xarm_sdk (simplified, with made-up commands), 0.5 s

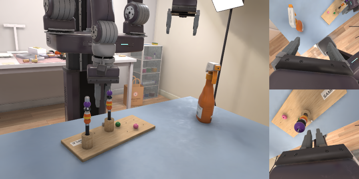R 400 -156 83, -4 0 -100, -31 -95 1, 18. L 372 199 324, 28 -29 -92, -72 -69 0, 94. Base. Camera 971 -428 330, -78 55 -30, 56 83 6
right.set_servo_cartesian([399.8, -155.7, 83.4, 179.2, 2.0, -18.0])
right.set_gripper_position(159)
left.set_servo_cartesian([372.2, 198.6, 324.0, -179.8, -23.7, -46.1])
left.set_gripper_position(850)
base.move(0.0, 0.0, 0.0)

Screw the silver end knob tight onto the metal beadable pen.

right.set_servo_cartesian([394.4, -157.5, 48.3, 180.1, 0.3, -6.9])
left.set_servo_cartesian([371.9, 198.4, 324.1, -179.7, -23.7, -46.1])
